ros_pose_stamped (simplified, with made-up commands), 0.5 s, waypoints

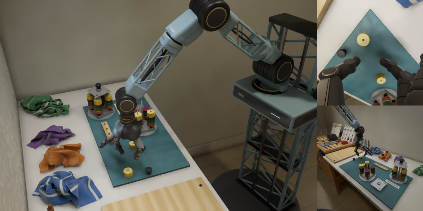R 736 -151 91, -1 -2 -100, 47 -88 2, 51, tips 0 -38 176, 30 124 157, 0 36 178, -30 123 158. Camera 1273 897 1104, -46 -70 -55, -83 55 0
pose: {position: {x: 0.7361, y: -0.1507, z: 0.0910}, orientation: {x: 0.970, y: 0.242, z: -0.005, w: 0.009}}
gripper: {position: 0.0510}
thumb: {thumb_x: 0.0000, thumb_y: -0.0383, thumb_z: 0.1760}
index: {index_x: 0.0303, index_y: 0.1243, index_z: 0.1570}
middle: {middle_x: 0.0000, middle_y: 0.0360, middle_z: 0.1782}
ring: {ring_x: -0.0303, ring_y: 0.1231, ring_z: 0.1585}

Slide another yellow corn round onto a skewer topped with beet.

pose: {position: {x: 0.7696, y: -0.1104, z: 0.0753}, orientation: {x: 0.975, y: 0.221, z: -0.001, w: 0.011}}
gripper: {position: 0.0517}
thumb: {thumb_x: 0.0000, thumb_y: -0.0385, thumb_z: 0.1760}
index: {index_x: 0.0303, index_y: 0.1244, index_z: 0.1568}
middle: {middle_x: 0.0000, middle_y: 0.0364, middle_z: 0.1783}
ring: {ring_x: -0.0303, ring_y: 0.1251, ring_z: 0.1565}
